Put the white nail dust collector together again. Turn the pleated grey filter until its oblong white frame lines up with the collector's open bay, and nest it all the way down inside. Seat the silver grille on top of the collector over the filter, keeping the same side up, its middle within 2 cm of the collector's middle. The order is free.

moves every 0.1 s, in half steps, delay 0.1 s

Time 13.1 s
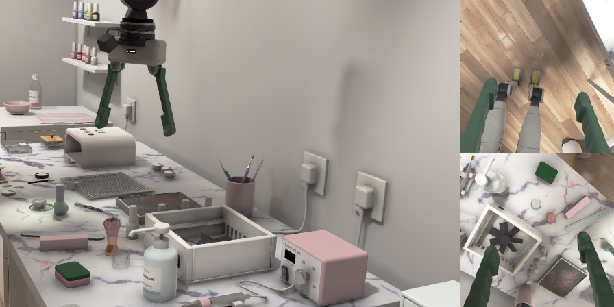C512 R458559549500600500404500529124e450440488 L328568571500600500596500471124e273475612

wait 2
R500500500
R503500499
R507498499502500501500
R509498500
R510498498503500499500
R512498497503500499500
R514496498503500499500
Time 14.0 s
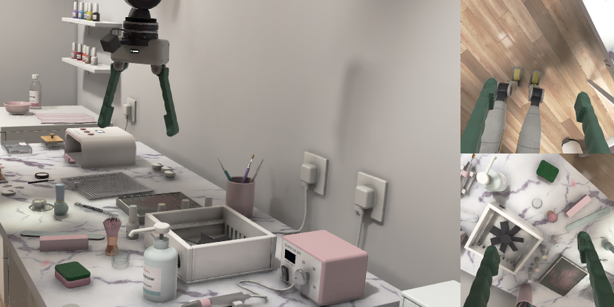C512 R459559549500600501404500529124e450441486 L328568571500600500596500471124e273475612

R516496498504500500500
R517496496504498500500
R518498495504498500500
R519498497504498500500e504514476
R519498495504500500500e505518474
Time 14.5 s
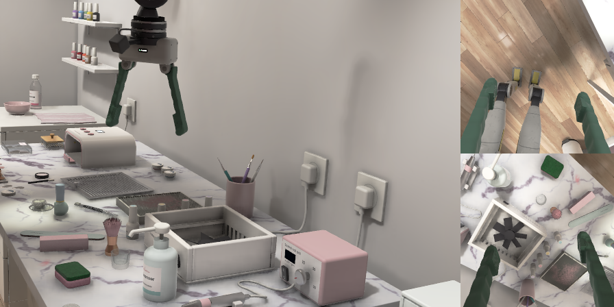C512 R464558548500600505404499528124e451442481 L328568571500600500596500472124e273475612

R521498496507500499500e504518476
R521498496507498499500e503516473
R521500496506496501500e504518476
R521502496506496501500e504520476
R521504498506498501500e504522476
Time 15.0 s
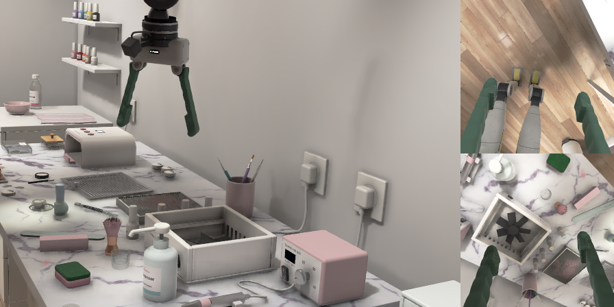C512 R469557547500599511403497526124e452447474 L328568571500600500596500472124e273475612

R519506497506496501500e504526476
R518506499509496500500e503528473
R515508500509496500500e504532476
R514510504508494501500e505532483
R515512506508492501500e505532485
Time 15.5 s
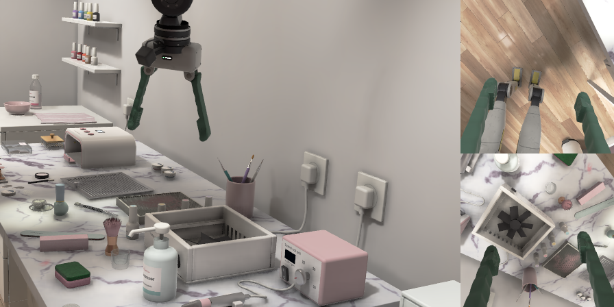C512 R474559547499598518403495522124e453455468 L328568571500600500596500472124e273475612

R512514507508492501500e505536485
R509514510508492501500e505536489
R508514512509490500500e505538493
R506516516507490499500e505538493
R504516521509488500500e505540498
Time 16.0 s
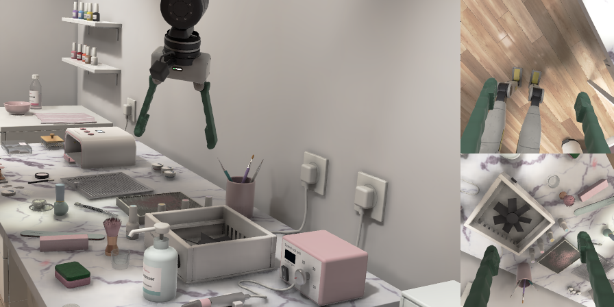C512 R477562549496597526401492513124e454464464 L328568571500600500596500471124e273475612

R500518524508488501500e505540502
R499516528509486500500e505540504
R495518531509486500500e505540509
R495512537509484500500e507534514
R492512538509482500500e506534520
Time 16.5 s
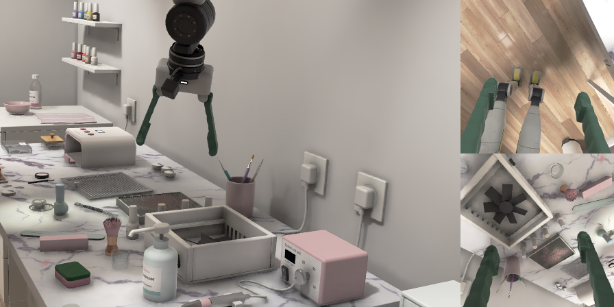C512 R477567556492594533400491501124e456475465 L328568571500600500596500472124e273476612

R489516541507482499500
R490510548508482497500
R485512550508480497500e506528531
R480512555508480497500
R473512567509474495500
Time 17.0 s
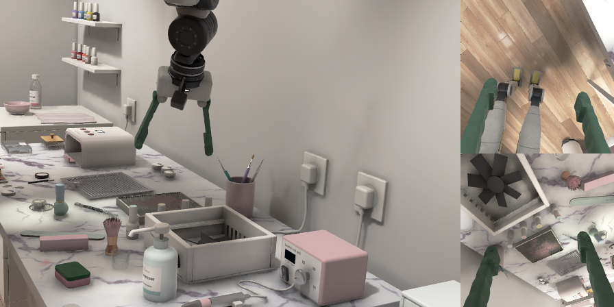C512 R475570567487592537402493484124e457485471 L328568571500600500596500471124e273475612

R462518575509470495500e504530556
R460520572507472494500e502524555
R456518570505472493500e499524561
R446520572503470493500e498520569
R440520576502468490500e495514576
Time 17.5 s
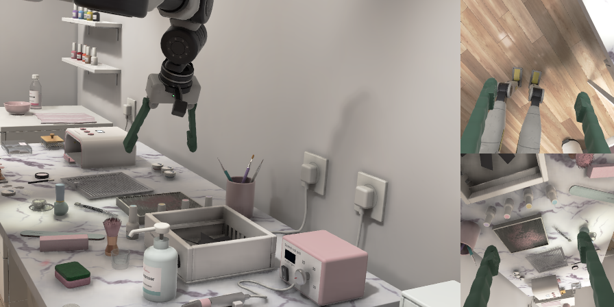C512 R465575585481590539409499459124e458492486 L328568571500600500596500472124e273475612

R437518577503466488500e493508580
R437516577501466487500e488506582
R437514573500466485500e484502585
R442508568501464483500e482496581
R448504563500464480500e479488583
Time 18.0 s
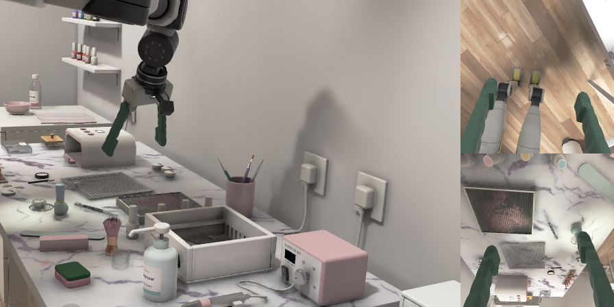C512 R449579606479592534427508432124e456495509 L328568571500600500596500472124e273475612

R455504557499464478500e476482579
R463500554498462475500e473476576
R475500546499462473500e473474571
R488500538498462471500e473472562
R499498532496462470500e471468555
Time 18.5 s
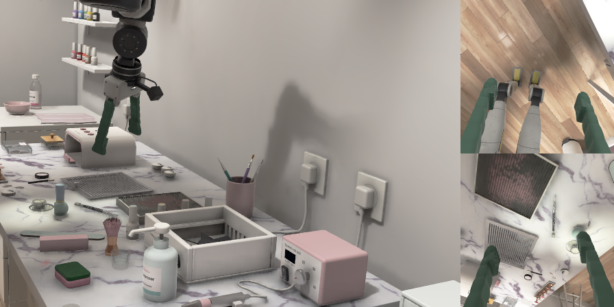C512 R438580621488596526458519411124e449490530 L328568571500600500596500471124e273475612

R507498523494464469500e473470551
R518496519494466469500e475472542
R524496515492466468500e474472539
R529492513491468470500e475474537
R533490510491470470500e478476530
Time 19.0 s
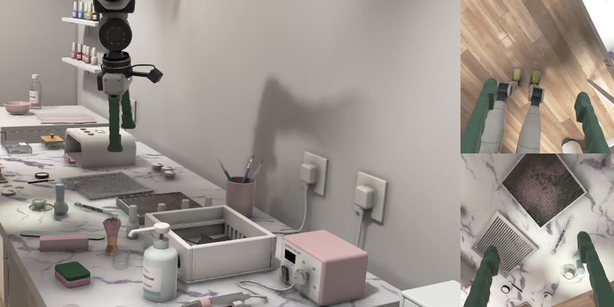C512 R440579627507598520497521402124e442482543 L328568571500600500596500472124e273475612

R535488509492472473500e480474526
R536486507492474474500e481476524
R537484505491476476500e481478522
R533482506491478476500
R532480507492480479500
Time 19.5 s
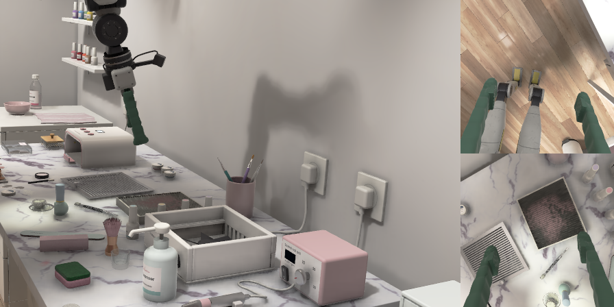C512 R450576630526595517527510404124e436475550 L328568571500600500596500472124e273476612

R530482507491484481500
R529480504493486482500
R524482504494486484500e488484512
R520484504495490487500e487480510
R515486505496492489500
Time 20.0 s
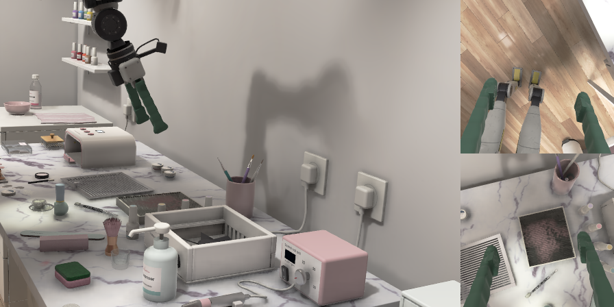C512 R458571631540591515543497410124e433471554 L328568571500600500596500472124e273475612

R514488504495492491500
R513490501496494494500
R506494501500498496500
hold
R500500500
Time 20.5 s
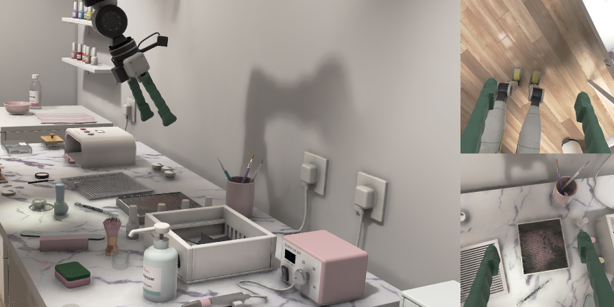C512 R461568632545588515547491412124e431469555 L328568571500600500596500472124e273475612

hold
hold
R501528498
R501558498
R500578500
R501584503
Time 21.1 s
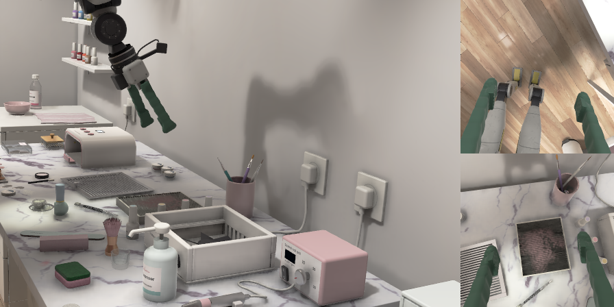C512 R461574632545588515547491412124e431473556 L328568571500600500596500472124e273475612

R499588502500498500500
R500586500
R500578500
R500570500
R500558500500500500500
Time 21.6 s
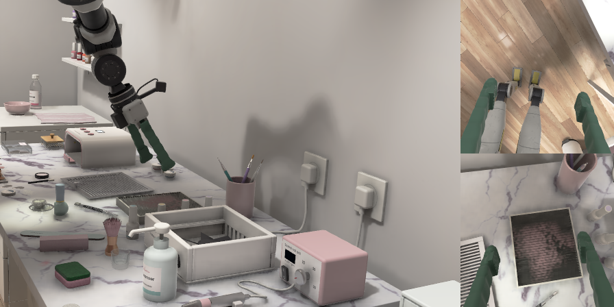C512 R461597632545588515548490413124e427488559 L328568571500600500596500472124e273475612

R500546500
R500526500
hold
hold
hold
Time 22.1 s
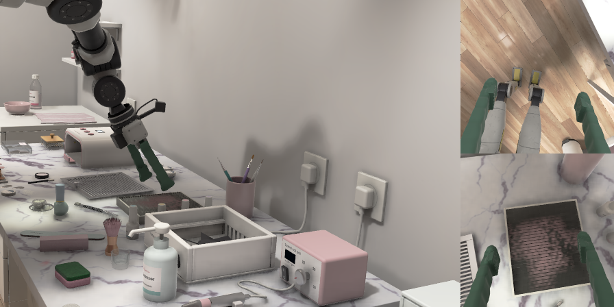C512 R461607632545588514547490413124e424495561 L328568571500600500596500471124e273475612

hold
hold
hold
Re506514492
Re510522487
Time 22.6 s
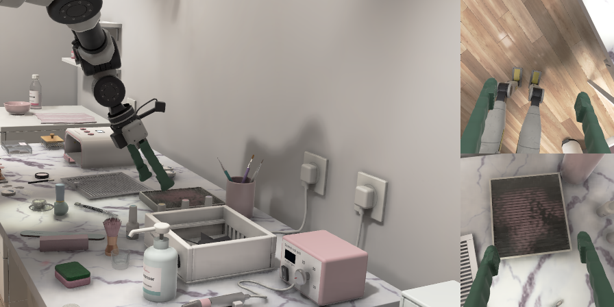C512 R461607632545588515548490413124e424495561 L328568571500600500596500472124e273475612

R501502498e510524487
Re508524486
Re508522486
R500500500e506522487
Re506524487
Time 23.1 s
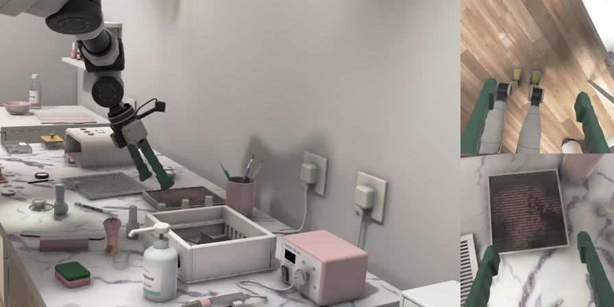C512 R461607632545588515547490413124e426501557 L328568571500600500596500472124e273475612

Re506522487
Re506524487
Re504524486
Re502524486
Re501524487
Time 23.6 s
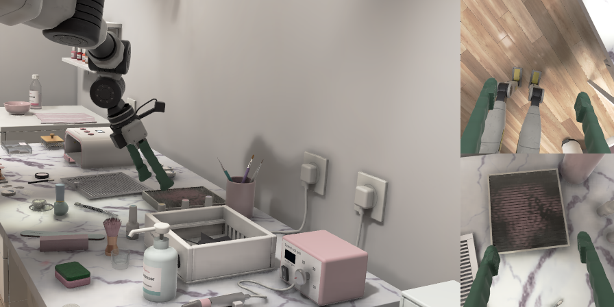C512 R461607632545588514548490413124e428507554 L328568571500600500596500472124e273475612

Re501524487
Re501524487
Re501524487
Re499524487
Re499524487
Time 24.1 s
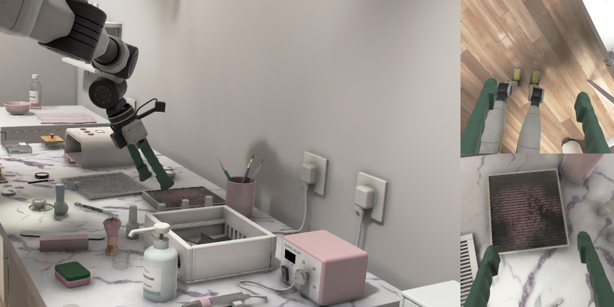C512 R461607632545588514547490413124e428514551 L328568571500600500596500472124e273475612

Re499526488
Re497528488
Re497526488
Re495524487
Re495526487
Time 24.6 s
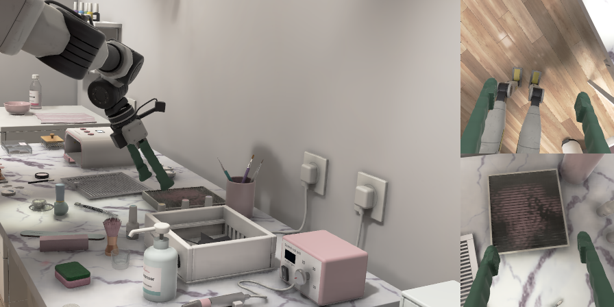C512 R461607632545588514548490413124e427520547 L328568571500600500596500472124e273475612

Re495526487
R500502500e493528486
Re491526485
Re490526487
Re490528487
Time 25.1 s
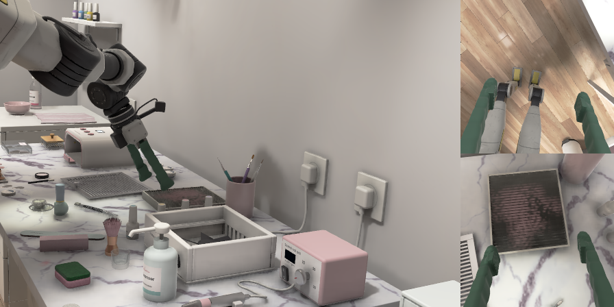C512 R461607632545588514547490413124e425527544 L328568571500600500596500471124e273475612

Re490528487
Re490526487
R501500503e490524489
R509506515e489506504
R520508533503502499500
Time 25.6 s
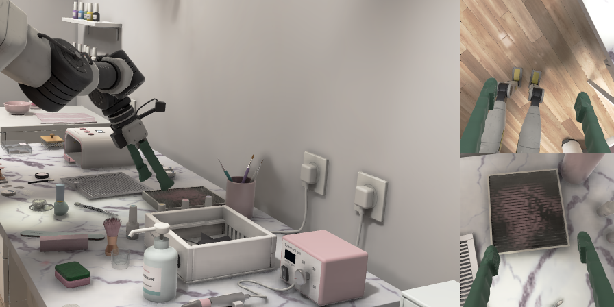C512 R461607632545588514548490413124e422534541 L328568571500600500596500472124e273475612

R529512548504504500500
R533516554504504502500
R528524545504502500500
R520532533504502500500e455474552
R512534516e457488538
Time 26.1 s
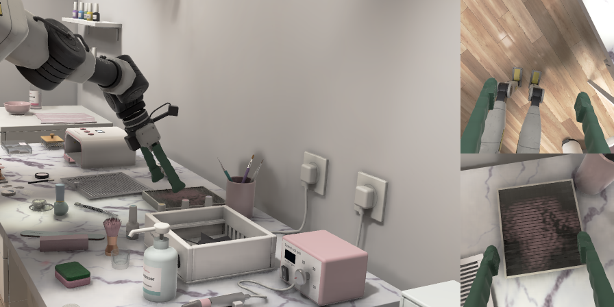C512 R468611643544588515545492411124e415525555 L328568571500600500596500471124e273475612

R506528507
R503522503
R499518502
R496510500e503518488
R488510493e527540459
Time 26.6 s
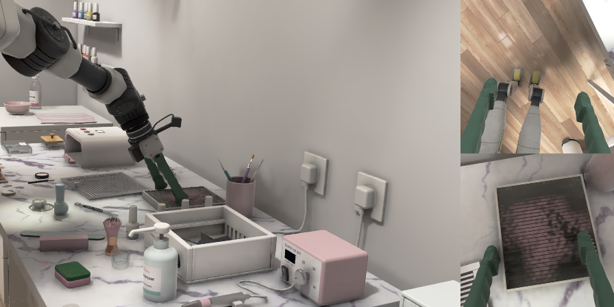C512 R470618645544588515545493411124e406521564 L328568571500600500596500472124e273475612

R479510482e537552442
R471510476
R467510475
R466510474
R469510476
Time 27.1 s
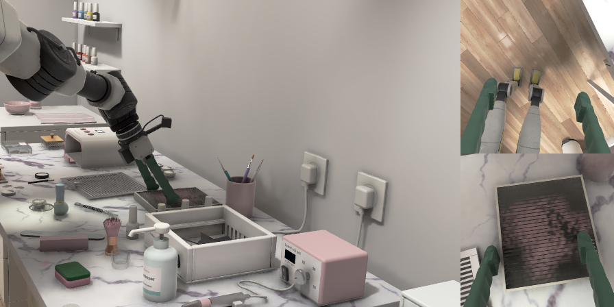C512 R464618641546588515545492411124e413532552 L328568571500600500596500471124e273475612

R472510479
R478510481
R482508486
R491502491
R497492497
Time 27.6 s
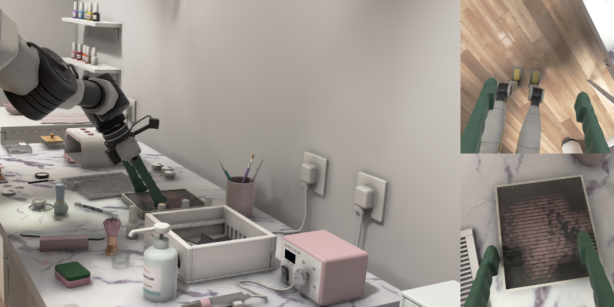C512 R457618636546588515545492411124e415539544 L328568571500600500596500471124e273475612

R503486493500500500500
R506484487496500498500
R505490489
hold
hold
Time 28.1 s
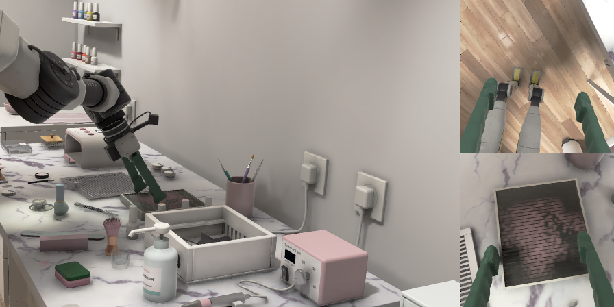C512 R458615634546588514545491411124e416539541 L328568571500600500596500471124e273475612

hold
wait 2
Re504492506
Re510482511
Re511476514
R500500500e511474516
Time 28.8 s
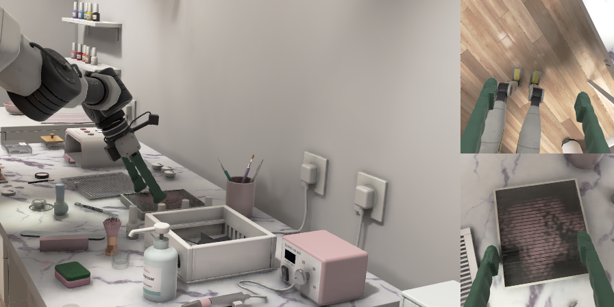C512 R458615634546588514545491411124e418538542 L328568571500600500596500472124e273475612

Re510472517
Re510472517
Re507472518
Re507472518
Re505470519
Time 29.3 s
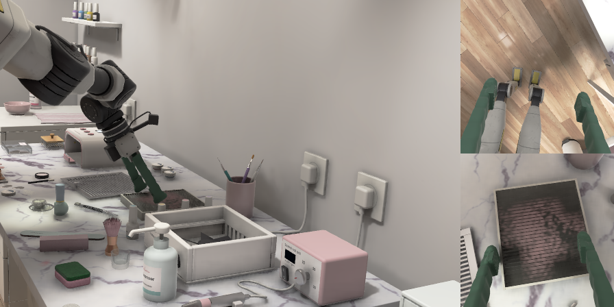C512 R458615634546588514545491411124e420531546 L328568571500600500596500472124e273475612

Re505472519
Re503472519
Re501474518
Re501472518
Re500474520
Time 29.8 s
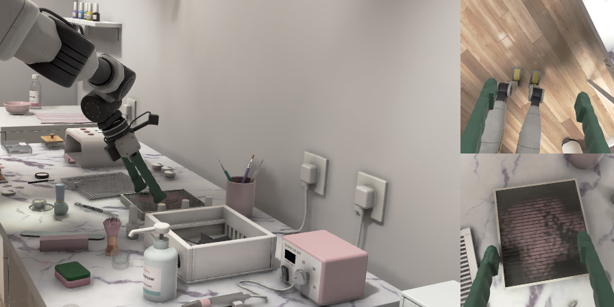C512 R458615634546588514545491411124e422523551 L328568571500600500596500471124e273475612

Re498476519
R500500500e496476518
Re495476517
Re495478517
Re495478517
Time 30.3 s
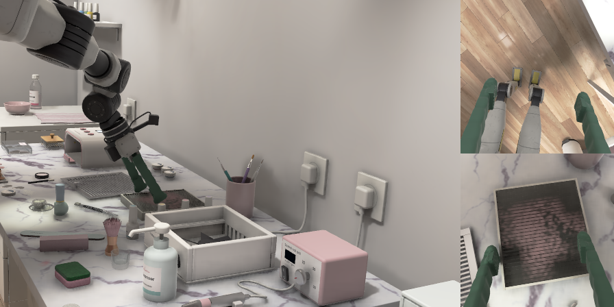C512 R458615634546588514545491411124e422516555 L328568571500600500596500471124e273475612

Re495478517
Re495478517
Re493478516
Re493480516
Re491480516
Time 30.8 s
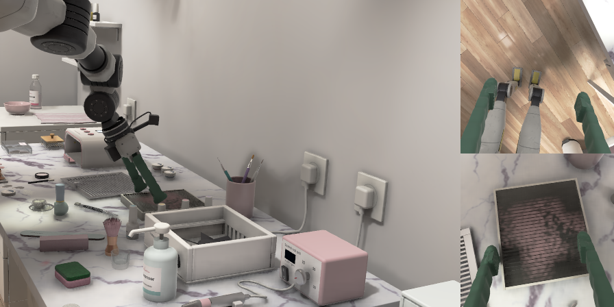C512 R458615634546588514545491411124e421510559 L328568571500600500596500472124e273475612

Re491480516
hold
hold
hold
R514500513
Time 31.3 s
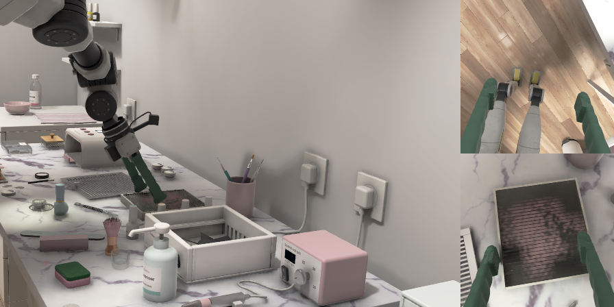C512 R458615634546588514545491411124e419507561 L328568571500600500596500471124e273475612

R524502524498500499500
R518512519
R503520508501498498500
R502522501
R503516499
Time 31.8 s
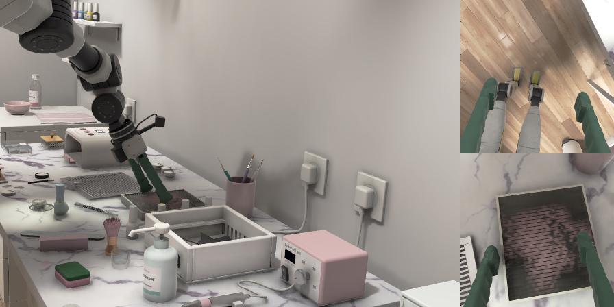C512 R461618637546588513545490411124e411511565 L328568571500600500596500471124e273475612

R495514496500500500500
R490514493
R482514492
R476512490
R477512488
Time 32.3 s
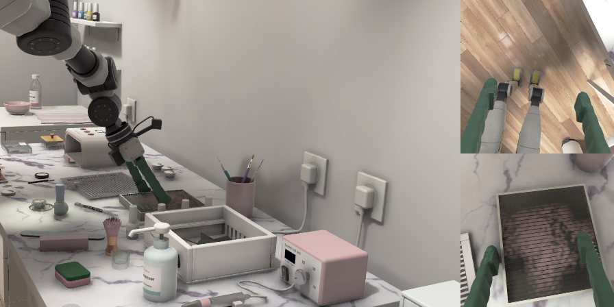C512 R459619637547587513545488412124e411511565 L328568571500600500596500472124e273475612

R478512490
R485512494
hold
hold
R496510500505502504489
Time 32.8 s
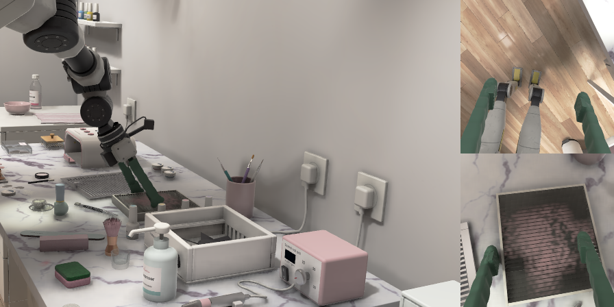C512 R456619635548587513546488412124e414510564 L328568571500600500596500472124e273475612

hold
hold
R497512501
hold
R497514503505500504500
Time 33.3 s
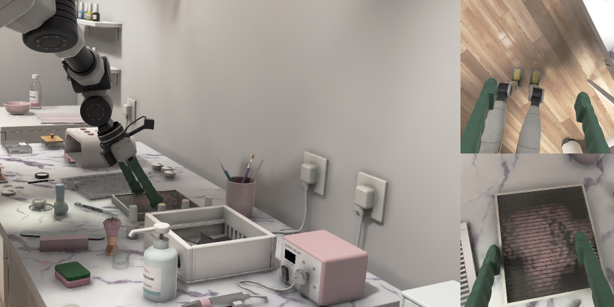C512 R456618634548587512545487412117e414510564 L328568571500600500596500472124e273475612

R497512503505500504490
R497508503508500506490e525490487
R499504502514500508500
R502498496520500513500
R504490495526500516490
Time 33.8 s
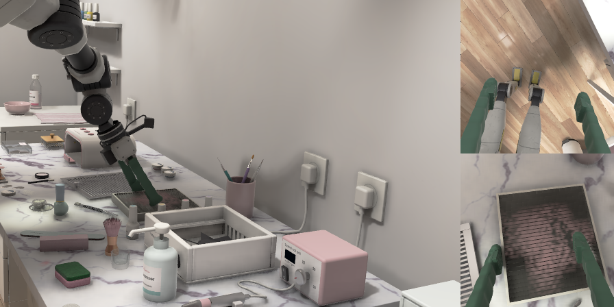C512 R455617634546587515545491411111e416508563 L328568571500600500596500471124e273475612

R506484492531500518490
R506482487535500520500
R507482484537500521500
R507480484539498521490
R508478482536498522500
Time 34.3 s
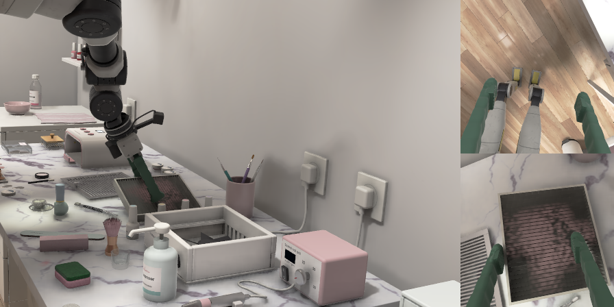C512 R457610632535586538544520413106e438501544 L328568571500600500596500472124e273475612

R509480480536500522490
R511484481537500521500
R510484478535500520490
R510484476535500520500
R510486476535500520490
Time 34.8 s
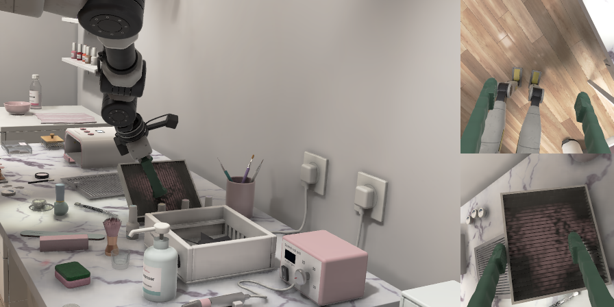C512 R459601627522575562539552424095e452499519 L328568571500600500596500471124e273475612

R511488474535500520500
R511490474535500520490
R511490474535500520500
R512494473533500519490
R513496471533500519500
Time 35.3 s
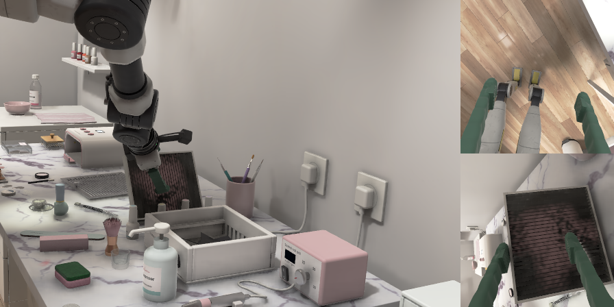C512 R463595621511555583529578444088e456501501 L328568571500600500596500471124e273475612

R514498469531500518500
R513500471528500515494e493528486
R514502469523500512503e492526492
R516506463508500506500
R519506458491500496500
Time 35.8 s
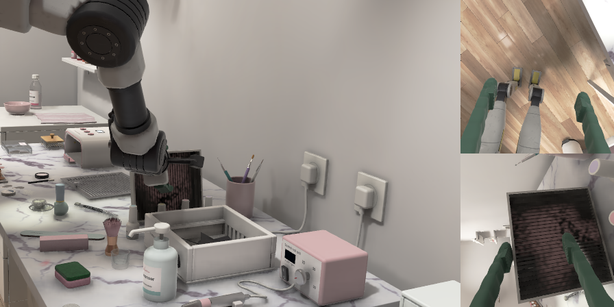C512 R467593613505533594518592466080e455508494 L328568571500600500596500471124e273475612

R519502456478500490500
R519492462473500486500
R512482473470500484500
R506474487470500484495
R506472496471502483500
